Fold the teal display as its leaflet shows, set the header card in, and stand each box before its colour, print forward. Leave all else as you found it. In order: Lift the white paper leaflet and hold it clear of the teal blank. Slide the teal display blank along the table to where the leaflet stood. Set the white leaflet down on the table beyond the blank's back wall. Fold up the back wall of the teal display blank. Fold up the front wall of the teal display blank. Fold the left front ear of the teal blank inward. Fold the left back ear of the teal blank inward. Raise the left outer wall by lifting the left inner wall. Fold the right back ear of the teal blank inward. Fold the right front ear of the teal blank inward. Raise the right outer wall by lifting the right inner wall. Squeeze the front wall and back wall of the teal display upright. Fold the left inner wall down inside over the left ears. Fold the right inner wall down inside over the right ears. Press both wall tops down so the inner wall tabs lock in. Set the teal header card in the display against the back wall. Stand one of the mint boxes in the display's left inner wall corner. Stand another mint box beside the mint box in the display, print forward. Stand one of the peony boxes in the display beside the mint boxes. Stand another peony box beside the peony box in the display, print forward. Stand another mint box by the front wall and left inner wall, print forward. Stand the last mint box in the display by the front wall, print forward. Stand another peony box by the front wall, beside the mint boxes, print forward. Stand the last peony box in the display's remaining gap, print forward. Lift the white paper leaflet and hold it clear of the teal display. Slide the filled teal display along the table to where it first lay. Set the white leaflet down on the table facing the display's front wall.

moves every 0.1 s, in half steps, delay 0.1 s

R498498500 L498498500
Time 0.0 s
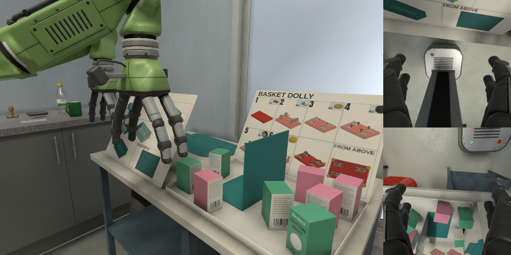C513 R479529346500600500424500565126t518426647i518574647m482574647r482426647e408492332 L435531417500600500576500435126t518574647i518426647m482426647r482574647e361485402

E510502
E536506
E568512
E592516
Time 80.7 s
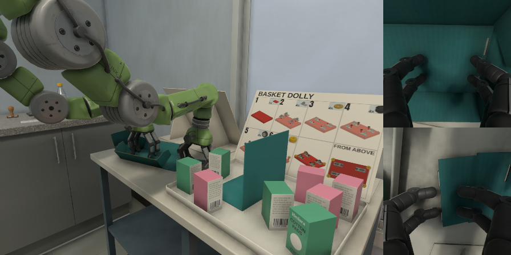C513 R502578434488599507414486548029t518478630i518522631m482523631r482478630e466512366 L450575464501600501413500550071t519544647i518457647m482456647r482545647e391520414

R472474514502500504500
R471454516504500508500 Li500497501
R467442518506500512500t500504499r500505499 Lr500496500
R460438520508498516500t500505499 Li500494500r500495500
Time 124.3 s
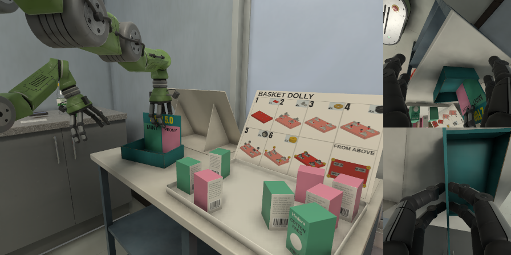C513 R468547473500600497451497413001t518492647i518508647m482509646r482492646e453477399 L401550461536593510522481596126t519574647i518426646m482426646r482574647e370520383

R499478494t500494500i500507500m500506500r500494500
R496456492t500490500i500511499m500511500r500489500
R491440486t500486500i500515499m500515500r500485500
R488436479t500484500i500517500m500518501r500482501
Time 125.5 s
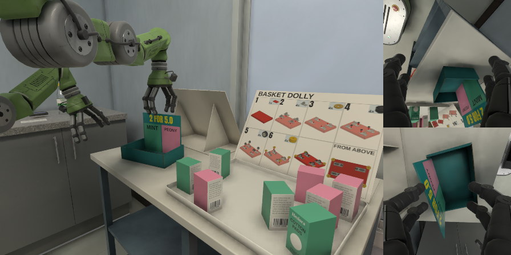C513 R473530455500600498425499434068t518458647i518542647m482542647r482458647e454483380 L401550461536593510522481596126t519574647i518426646m482426646r482574647e370520383

R552506391500576497500e509534419
R549516392498578499500e506532419
R545526391497578500500
R540536390497578500500
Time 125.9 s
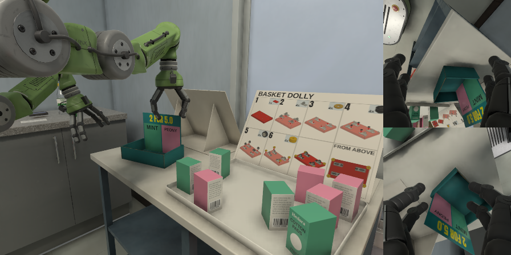C513 R484532432500600500401500486068t518458647i518542647m482542647r482458647e455491361 L401550461536593510522481596126t519574647i518426646m482426646r482574647e370520383

R539540392500578500500
R538540393500576500500
R536538397498572499500
R531536406498566499500
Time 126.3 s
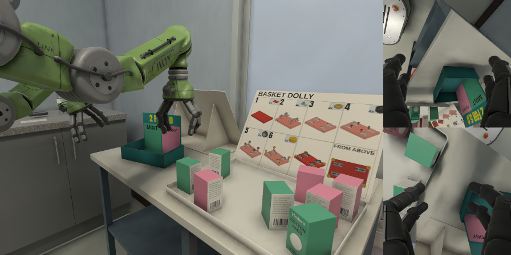C513 R492540409500600501410500543068t518458647i518542647m482542647r482458647e452501344 L402550461536593510522481596126t519574647i518426646m482426646r482574647e370520383

R523528430497550500500
R514518455497532500500
R509510472498520499500
R506508479500514500500
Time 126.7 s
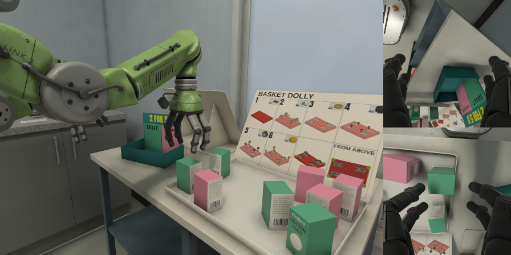C513 R497545395500600500428500570068t518458647i518542647m482542647r482458647e450506338 L402550461536593510522481596126t519574647i518426646m482426646r482574647e370520383

hold
hold
hold
hold
hold
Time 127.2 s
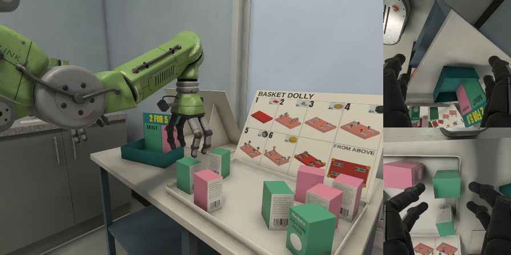C513 R497546393500600500432500573068t518458647i518542647m482542647r482458647e450506337 L402550461536593510522481596126t519574647i518426646m482426646r482574647e370520383

R500500500
hold
R498500499
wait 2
R500526497t500505500i500495500m500495500r500505500
R500552497
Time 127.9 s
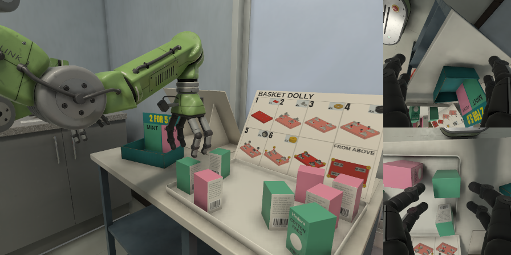C513 R497547394500600500432500573068t518458647i518542647m482542647r482458647e450508337 L402550461536593510522481596126t519574647i518426646m482426646r482574647e370520383

R500556497t500505500i500495500m500495500r500505500
R498548499t500505500i500495500m500495500r500505500
R498530499t500505500i500495500m500495500r500505500
R498510499t500505500i500495500m500495500r500505500
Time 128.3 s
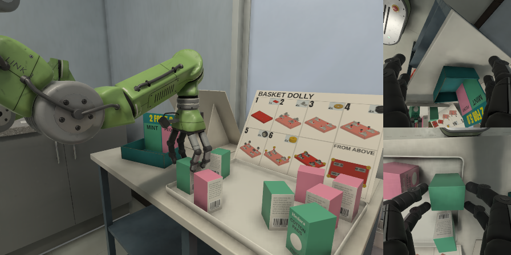C513 R497559393499600500432500573055t518465647i518536647m482536647r482464647e449513336 L402550461536593510522481596126t519574647i518426646m482426646r482574647e370520383

Rt500502500i500498500m500498500r500502500
Rt500505499i500492499m500493499r500507499
Rt500509498i500487497m500487497r500513497
Rt500510498i500485497m500485497r500514497
Rm500486497
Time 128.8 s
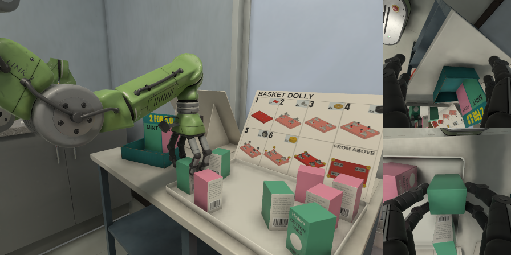C513 R497559393500600500432500573051t518466647i518534646m482534646r482466646e449513336 L402550461536593510522481596126t519574647i518426646m482426646r482574647e370520383

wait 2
R500478497
R500452497
R498420499
R498396503500498500500
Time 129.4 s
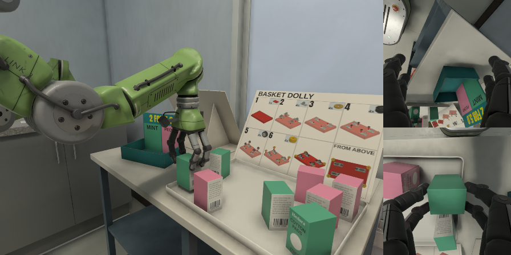C513 R497552393500600500432500573051t518466647i518534646m482534646r482466646e449508337 L402550461536593510522481596126t519574647i518426646m482426646r482574647e370520383

R494404515501490498500
R489428532501480498500
R481458556502466497500e508456526 Le500502500
R474482581506452495500e509478537
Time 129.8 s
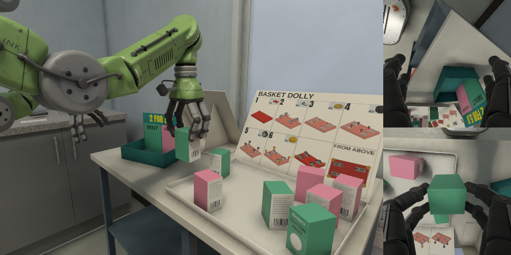C513 R496534399501600501424500565051t518466647i518534646m482534646r482466646e451497342 L401550460536593510522481596126t519574647i518426646m482426646r482574647e370520383

R467494603508438493500e510496550
R461498618507430490500e507498560
R453498622508426489500
R444500618510424487500
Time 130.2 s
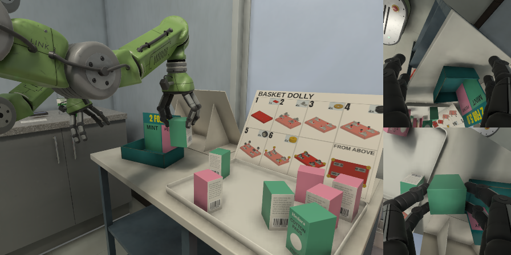C513 R489533422505600507403503522051t518466647i518534646m482533646r482466646e453496355 L402550461536593510522481596126t519574647i518426646m482426646r482574647e370521384

R431500608508424486500
R420502600508424483500
R409502591508424483500
R400504583506426482500
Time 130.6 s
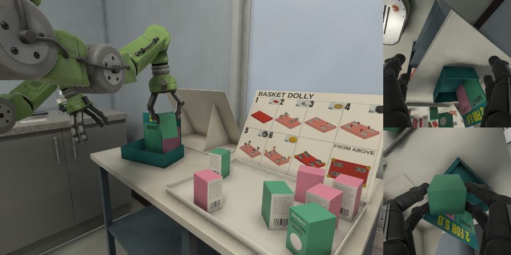C513 R473533446510598515407514466051t518466647i518534646m482533646r482466646e448494366 L402550461536593510522481596126t519574647i518426646m482426646r482574647e370521383

R399504577504428481500
R403504575504432481500
R423502559504446485500
R445502539503462490500
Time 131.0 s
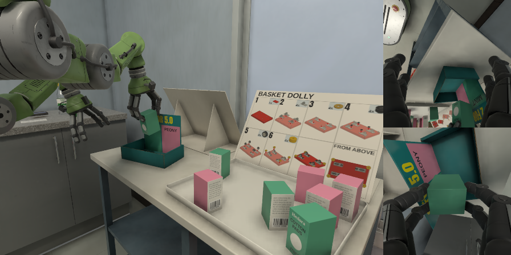C513 R452534463514597522439526425051t518466647i518534646m482533646r482466646e440492375 L401550461536593510522481596126t519574647i518426646m482426646r482574647e370521383

R468500523502476494500
R480500513502486497500
R491500506
hold
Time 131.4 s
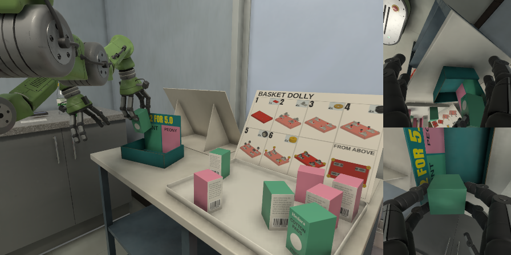C513 R446535468515596525453529417051t518466647i518534646m482533646r482466646e438491377 L401550461536593510522481596126t519574647i518426646m482426646r482574647e370521383

hold
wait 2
R501498496
hold
R501498496
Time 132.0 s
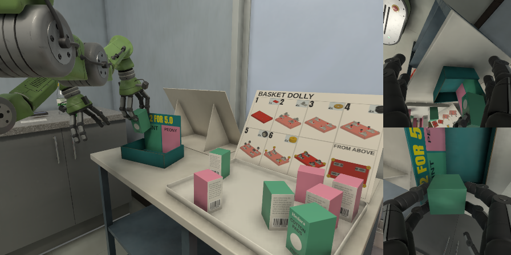C513 R446535469514596525453529417051t518466647i518534646m482533646r482466646e438492377 L401550461536593510522481596126t519574647i518426646m482426646r482574647e370521383

R501498496500498500500
hold
hold
R500520497501500498500
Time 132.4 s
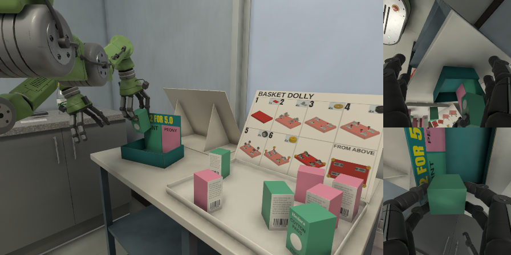C513 R446535468514596525454529416051t518466647i518534646m482533646r482466646e438492377 L401550461536593510522481596126t519574647i518426646m482426646r482574647e370521383

R500544497500500497500
R500558497
R499560502
R499560502
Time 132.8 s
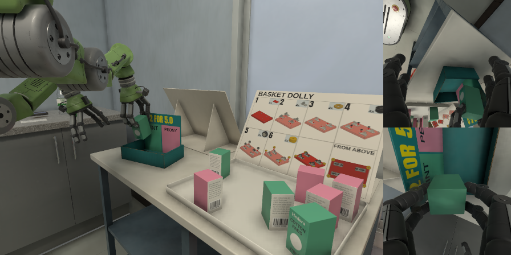C513 R446545468515596525454529416051t518466647i518534646m482533646r482466646e438496376 L401550461536593510522481596126t519574647i518426646m482426646r482574647e370521383

R498552503
R497540500
R498528499
R500514497
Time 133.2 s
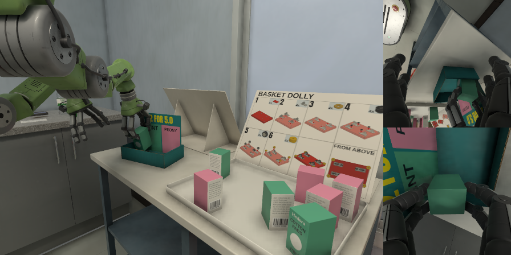C513 R445556469515596525454529416051t518466647i518534646m482533646r482466646e438499377 L401550461536593510522481596126t519574647i518426646m482426646r482574647e370521383

hold
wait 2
Rt500507498i500490498m500490498r500510498
R500500497t500502500i500497500m500497500r500503500
Rt500499500i500501500m500501500r500499500
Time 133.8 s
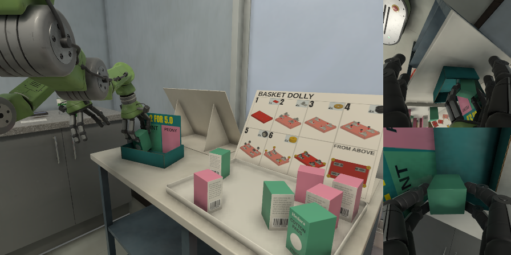C513 R445557469515596525454529416052t518466646i518534646m482534646r482466646e438500376 L401550461536593510522481596126t519574647i518426646m482426646r482574647e370521383

R500500497t500499500i500501500m500501500r500499500
R500500497t500498500i500502500m500501500r500498500
R500500497t500498500i500502500m500502500r500498500
R498498496t500495500i500505500m500506500r500495500
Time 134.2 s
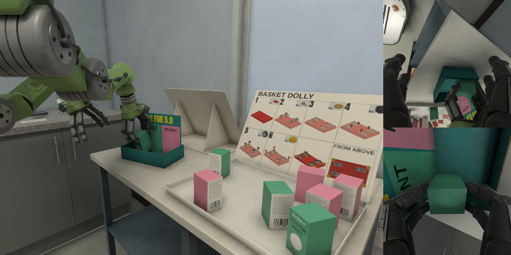C513 R445558469515596525454529416057t518464647i518536647m482536647r482463647e438500376 L401550461536593510522481596126t519574647i518426646m482426646r482574647e370521383

R498494493t500494500i500506500m500506500r500494500
R498484493m500505500
R498476493
R496468492
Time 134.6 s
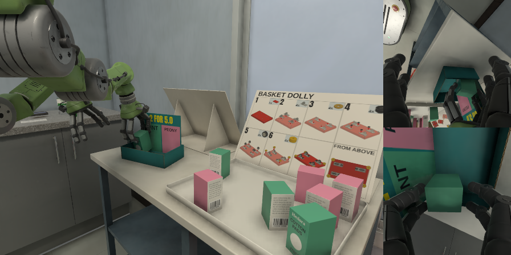C513 R445555469515596525454530416068t518458647i518542647m482542647r482458647e438499376 L401550461536593510522481596126t519574647i518426646m482426646r482574647e370521383

R497460490
R496456489
R495458486500502500500
R506474485500510503500
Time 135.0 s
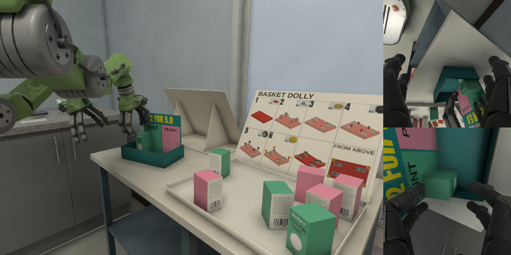C513 R444547467515595525454530416069t518458647i518542647m482542647r482458647e437497374 L401550461536593510522481596126t519574647i518426646m482426646r482574647e370521383

R519490482502522507500
R538498469503544512500
R557496458504566518500
R571496449505584524500
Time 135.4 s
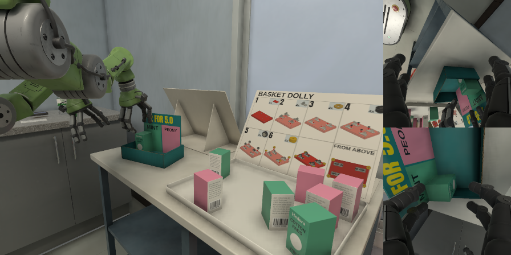C513 R450545462515596524432527431069t518458647i518542647m482542647r482458647e441500370 L401550461536593510522481596126t519574647i518426646m482426646r482574647e370521383

R576498442505592526500
R580498440505596524500
R580496440502596521500
R580496440502598521500
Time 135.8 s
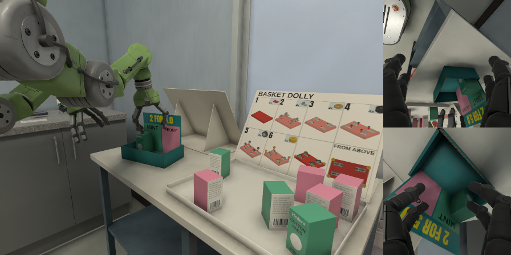C513 R467544449511598519401512494069t518458647i518542647m482542647r482457647e447503364 L402550461536593510522481596126t519574647i518426646m482426646r482574647e370521384

R581498443500598520500e529500482
R583500443498598519500
R583500443500598517500
R584504445499600514500
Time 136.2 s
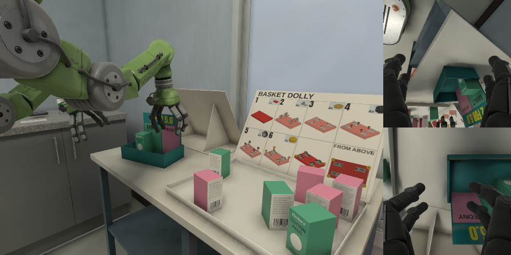C513 R485544437507599512423498563069t518458647i518542647m482542647r482457647e454504360 L401550461536593510522481596126t519574647i518426646m482426646r482574647e370520383

R584502448498600513500
R585502447496598512500
R583502447496598509500
R583504447494598508500
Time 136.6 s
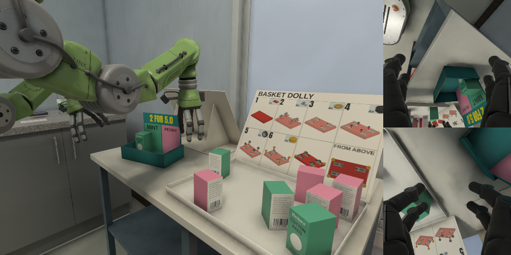C513 R504545425503600506488494599069t518458647i518542647m482542647r482457647e462505359 L402550461536593510522481596126t519574647i518426646m482426646r482574647e370520383

R580504450494594508500
R562502461496574505500
R542500471496552502500
R524498481497532500500
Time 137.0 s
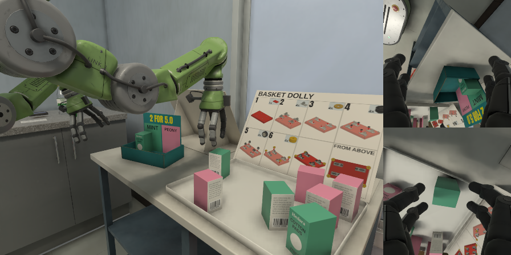C513 R519546416500600501549499587069t518458647i518542647m482542647r482457647e470504359 L402550461536593510522481596126t519574647i518426646m482426646r482574647e370520383

R517498488498520499500
R508500493498510499500
hold
hold
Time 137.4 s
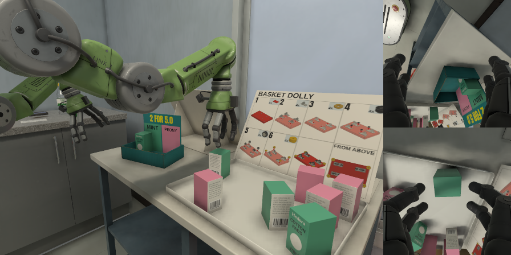C513 R522546414500600500561500579069t518458647i518542647m482542647r482457647e471504359 L402550461536593510522481596126t519574647i518426646m482426646r482574647e370520383

hold
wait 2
R497498500
hold
hold
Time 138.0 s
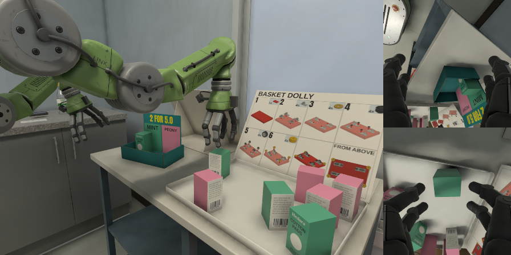C513 R522546414500600500560500580069t518458647i518542647m482542647r482457647e471504360 L402550461536593510522481596126t519574647i518426646m482426646r482574647e370520383

hold
R498526499t500505500i500495500m500495500r500505500
R497552500
R497558500t500505500i500495500m500495500r500505500
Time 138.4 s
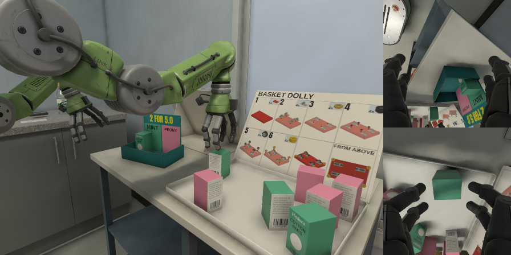C513 R522552414500600500560500580062t518461647i518539647m482539647r482461647e471506359 L402550461536593510522481596126t519574647i518426646m482426646r482574647e370520383

R498550499t500505500i500495500m500495500r500505500
R500528497t500505500i500495500m500495500r500505500
R500510497t500505500i500495500m500495500r500505500
Rt500501500i500499500m500499500r500501500
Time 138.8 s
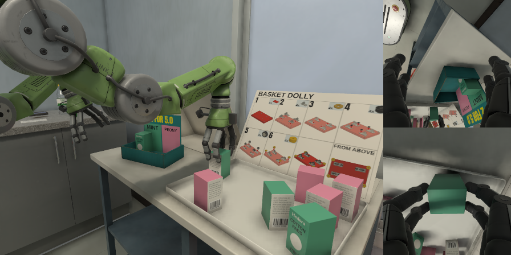C513 R522559414500600500560500580054t518465647i518535647m482535647r482465647e470509358 L402550461536593510522481596126t519574647i518426646m482426646r482574647e370520383

Rt500504499i500494499m500494499r500506499
Rt500508498i500488498m500488498r500512498
Rt500510498i500485497m500485497r500514497
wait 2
R497480498
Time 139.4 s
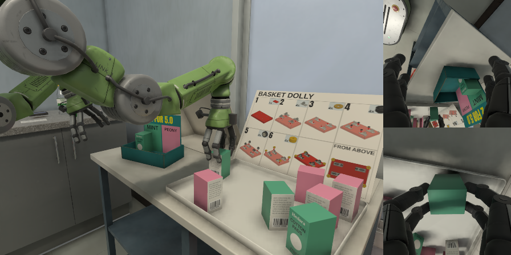C513 R522559414500600500560500580052t518467646i518534646m482534646r482466646e470509358 L402550461536593510522481596126t519574647i518426646m482426646r482574647e370520383

R497454498
R500420500
R498400499502498501500
R489404504502486501500
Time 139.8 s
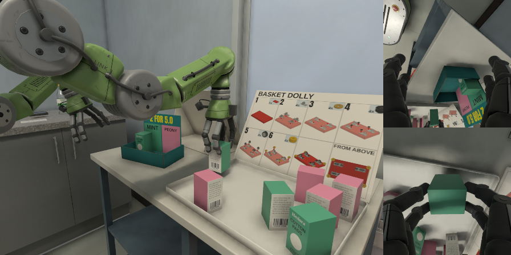C513 R522547414501600500560499580052t518467646i518534646m482534646r482466646e471503360 L402550461536593510522481596126t519574647i518426646m482426646r482574647e370520383

R476422512501470498500
R458452523502446497500
R443478532504426495500
R434492538505414494500
